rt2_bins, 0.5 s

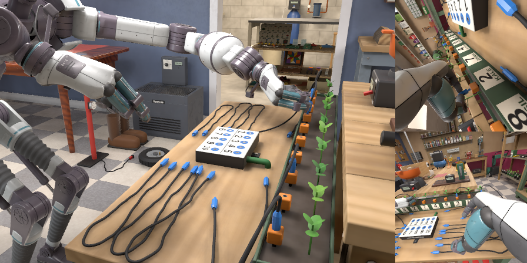R 703 -294 194, 17 62 -77, 97 -25 1, 50, tips 22 10 154, 21 106 154, 9 55 93. L 1037 136 124, 97 8 -24, -6 100 7, 0, tips 25 -42 134, 27 -68 136, 9 -57 78. Base. Camera 1084 -857 409, -35 86 -37, 93 37 0

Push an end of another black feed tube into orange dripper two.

0 128 128 128 128 128 128 147 128 128 128 128 128 128 128 128 128 124 128 127 128 128 128 255 129 123 125 130 133 124 128 129 129 128 128 128
